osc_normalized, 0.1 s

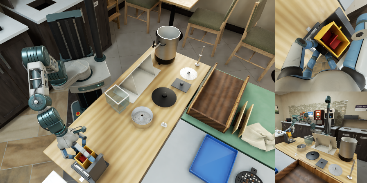R 634 -100 937, 33 22 -92, 57 -82 0, 38, tips 0 -28 158, 122 0 140, 0 30 160, -19 0 159. Base. Camera 1052 56 1862, -58 22 -78, 34 94 1

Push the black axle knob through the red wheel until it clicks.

[-0.008, -0.011, 0.003, 0.000, 0.000, 0.000, 0.72, 0.000, 0.009, -0.006, 0.000, 0.000, 0.000, 0.000, 0.000, 0.000, 0.007, 0.000, -0.002, 0.000, 0.000, 0.000]
